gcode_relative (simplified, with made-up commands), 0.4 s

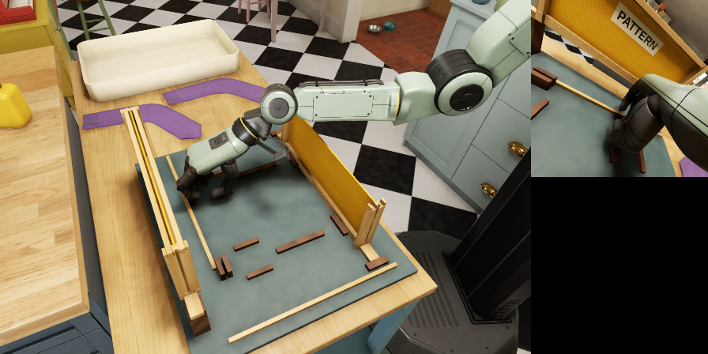R 786 57 48, 23 9 -97, 93 26 24, 11, tips 22 34 129, 24 76 130, 8 53 89, -14 48 79. Base. Camera 675 577 658, -3 -68 -73, -100 4 1

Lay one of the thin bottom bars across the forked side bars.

G91 G1 X4.7 Y1.9 Z-6.6 A0.0 B0.0 C0.0 S10.2
M100 (thumb) 0.0 0.9 -0.2
M100 (index) 0.0 0.6 -0.2
M100 (middle) 0.0 0.7 0.8
M100 (ring) 0.0 0.0 1.1
